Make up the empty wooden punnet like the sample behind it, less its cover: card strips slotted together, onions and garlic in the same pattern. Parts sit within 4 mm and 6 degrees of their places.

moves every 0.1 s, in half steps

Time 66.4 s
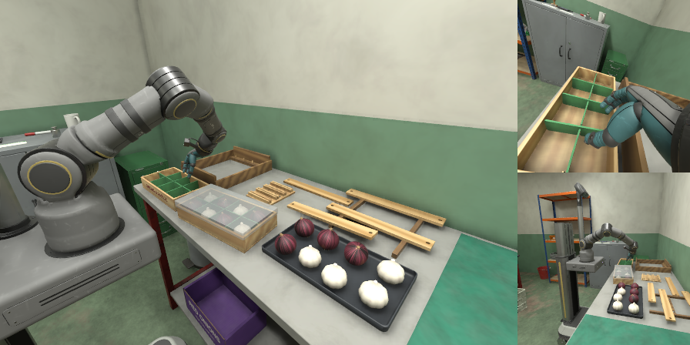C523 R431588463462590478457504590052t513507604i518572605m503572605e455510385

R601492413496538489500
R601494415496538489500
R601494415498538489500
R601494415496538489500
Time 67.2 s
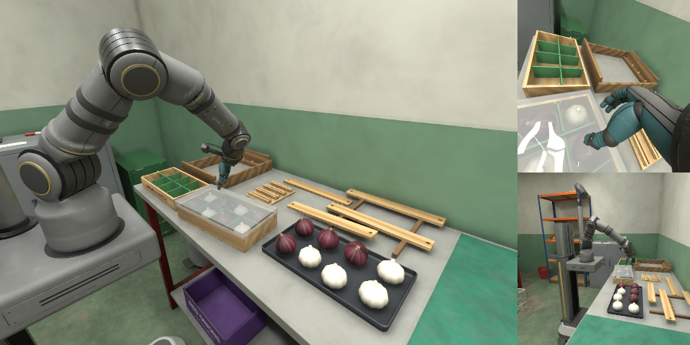C523 R468586433467594492505510599053t513507604i518572605m503572605e450497357

R601494415496540487500
R599496415498538489500
R599494415498538489500
R599494415498538489500
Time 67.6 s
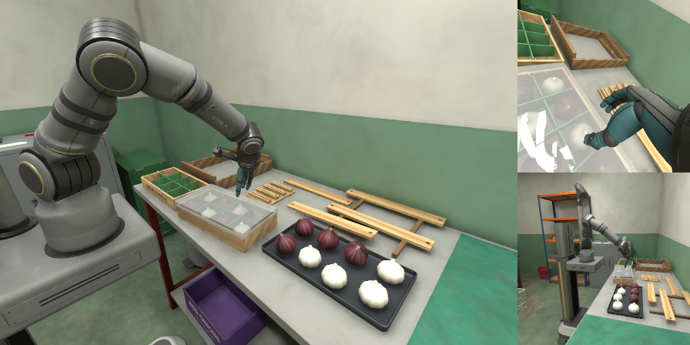C523 R486586417472596498529511595053t513507604i518572605m503572605e446494350

R601494415496540487500
R601496415496540487500
R601494415496540487500
R599494417498538489500
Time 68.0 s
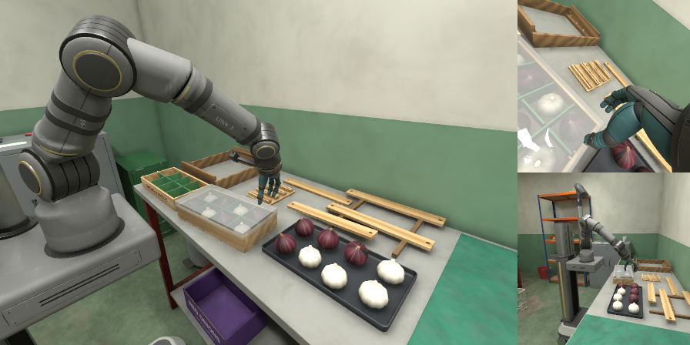C523 R504585402480598502553509584053t513507604i518572605m503572605e445494346

R599494417498538489500
R599494417496538489500
R599494417496540487500
R599494417496540487500
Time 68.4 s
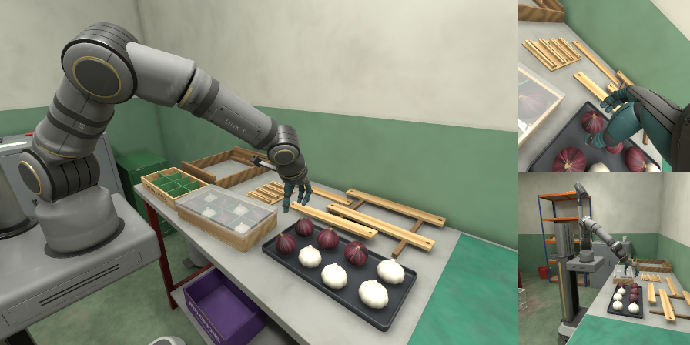C523 R522584387487599504572507569053t513507604i518572605m503572605e447497344

R599496417496540487500
R599496417496538487500
R598494419496538487500
R598494419498540488500
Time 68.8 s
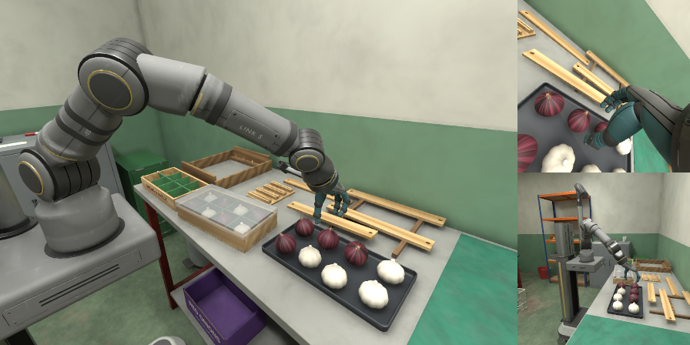C523 R541583372495600504587502550053t513507604i518572605m503572605e451501344

R598494419498540488500
R598496419496538487500
R593500424496536489500
R584506433496534489500
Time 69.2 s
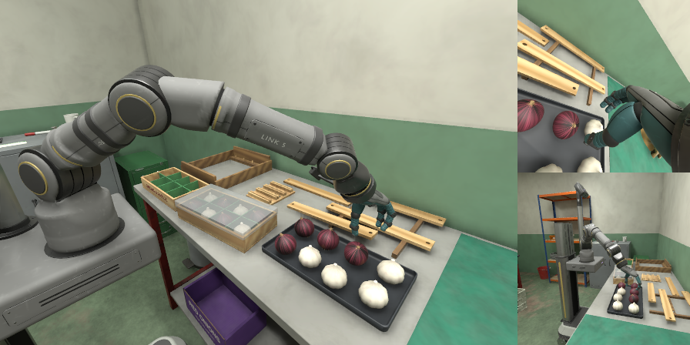C523 R558583357502600503596497528053t513507604i518572605m503572605e458510346

R570514445497528491500
R553522458499522492500
R532526475
R516524488499506496500
